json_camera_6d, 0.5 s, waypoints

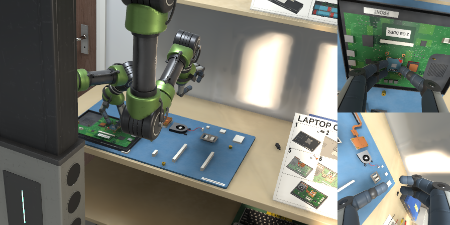R 91 -103 1772, 33 28 90, 57 -82 5, 22, tips 0 -20 130, 12 19 131, -12 19 131. L -219 37 1924, -5 87 49, -93 -22 30, 24, tips 0 21 145, 12 -20 147, -12 -19 146. Base. Camera 1854, 7 -88 -47
{"right": {"position": [0.091, -0.103, 1.772], "rotation": [-0.751, -0.498, 0.433, 0.570, -0.820, 0.046], "gripper": 0.022, "thumb": [0.000, -0.020, 0.130], "index": [0.012, 0.019, 0.131], "middle": [-0.012, 0.019, 0.131]}, "left": {"position": [-0.219, 0.037, 1.924], "rotation": [-0.374, 0.438, -0.817, -0.926, -0.224, 0.304], "gripper": 0.024, "thumb": [0.000, 0.021, 0.145], "index": [0.012, -0.020, 0.147], "middle": [-0.012, -0.019, 0.146]}, "base": [0.000, 0.000, 0.000]}

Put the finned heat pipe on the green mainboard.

{"right": {"position": [0.044, -0.090, 1.838], "rotation": [-0.869, 0.470, 0.157, -0.405, -0.856, 0.321], "gripper": 0.022, "thumb": [0.000, -0.020, 0.130], "index": [0.012, 0.019, 0.131], "middle": [-0.012, 0.019, 0.131]}, "left": {"position": [-0.263, -0.050, 1.899], "rotation": [0.278, 0.775, -0.567, -0.934, 0.356, 0.028], "gripper": 0.022, "thumb": [0.000, 0.020, 0.145], "index": [0.012, -0.019, 0.147], "middle": [-0.012, -0.019, 0.146]}, "base": [0.000, 0.000, 0.000]}
